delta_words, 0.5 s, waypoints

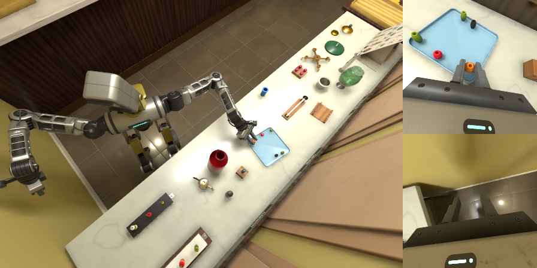R -726 935 95, -30 91 -27, -67 0 74, 45. L 353 1047 389, 65 62 -45, -57 0 -82, 22. Base. Camera 1905, 3 92 38, 100 -4 0

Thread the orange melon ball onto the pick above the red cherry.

R right 0 L left 43 up 108 near 38 cw 1 close 8 B500500500
